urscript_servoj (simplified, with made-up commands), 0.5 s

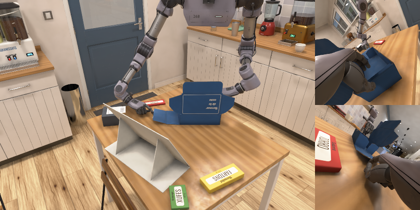R joints 3 28 48 94 -82 -124, 282 -343 -13, 7 38 -92, 20 90 38, 0, tips 33 78 94, 26 110 121, 5 40 64, -11 37 58, -27 36 55. L joints -28 3 117 57 -82 -85, 220 115 106, 4 -29 -96, -13 95 -29, 44, tips 15 -18 125, 23 -76 125, 5 -77 125, -13 -77 122, -34 -77 109. Torso joints 643. Base. Camera 1448 117 810, -82 -26 -51, -28 96 -4
right: servoj([0.0471, 0.4949, 0.8332, 1.6344, -1.4233, -2.1597])
right: rq_move(255)
right: set_thumb([0.033, 0.078, 0.094])
right: set_index([0.026, 0.110, 0.121])
right: set_middle([0.005, 0.040, 0.064])
right: set_ring([-0.011, 0.037, 0.058])
right: set_little([-0.027, 0.036, 0.055])
left: servoj([-0.4889, 0.0539, 2.0424, 0.9883, -1.4322, -1.4912])
left: rq_move(139)
left: set_thumb([0.015, -0.018, 0.125])
left: set_index([0.023, -0.076, 0.125])
left: set_middle([0.005, -0.077, 0.125])
left: set_ring([-0.013, -0.077, 0.122])
left: set_little([-0.034, -0.077, 0.109])
set_torso([0.643])
set_base([0.000, 0.000, 0.0000])

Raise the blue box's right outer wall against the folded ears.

right: servoj([0.0036, 0.4909, 0.9056, 1.6608, -1.3688, -2.1080])
right: set_ring([-0.011, 0.038, 0.059])
left: servoj([-0.4132, 0.0950, 1.9952, 1.0261, -1.4663, -1.4834])
left: set_index([0.023, -0.077, 0.125])
left: set_ring([-0.014, -0.076, 0.122])
set_base([-0.016, -0.018, 0.0360])
